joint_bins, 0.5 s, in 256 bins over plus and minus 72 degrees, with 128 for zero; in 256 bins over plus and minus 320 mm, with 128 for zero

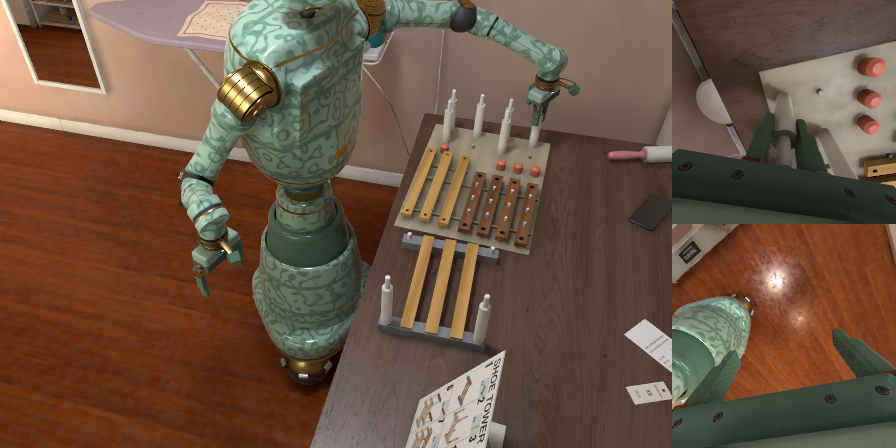R joints -24 12 56 133 141 165 74, 139 -479 120, 0 0 -100, 0 -100 0, 110. L joints 75 60 -88 51 116 -83 6, 494 570 112, 0 0 -100, -14 -99 0, 25. Torso joints 351. Base. Camera 1016 -1134 1305, -45 56 -70, 80 60 -3

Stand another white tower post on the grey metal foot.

128 128 128 128 128 128 128 255 139 140 128 163 127 113 158 0 128 128 128 128
